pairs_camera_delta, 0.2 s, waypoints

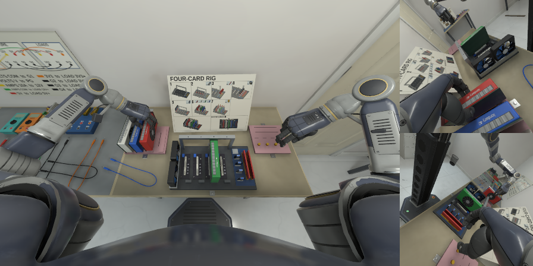R 332 32 501, 0 53 85, -98 15 -10, 38, tips 15 20 124, 24 73 126, 7 73 126, -10 40 66, -21 39 60. L -251 -30 624, -1 54 84, -100 0 -1, 28, tips 15 -25 124, 23 -69 125, 5 -68 125, -10 -40 60, -21 -40 54. Base. Head 0 57. Camera 645, 0 -54 -84

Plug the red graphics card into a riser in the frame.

R: position x=+0 y=+0 z=+0 grip=+1 thumb thumb_x=+0 thumb_y=+0 thumb_z=+0 ring ring_x=+0 ring_y=+0 ring_z=+0 little little_x=-1 little_y=+0 little_z=+0 | L: position x=+14 y=+4 z=-35 grip=-15 thumb thumb_x=+4 thumb_y=-39 thumb_z=-17 index index_x=-1 index_y=+20 index_z=-6 middle middle_x=+0 middle_y=+18 middle_z=-8 ring ring_x=+0 ring_y=-1 ring_z=-2 little little_x=+0 little_y=-1 little_z=-1 | base forward=+0 left=+0 turn_left=+0.0 | head pan=-0.1 tilt=-0.1
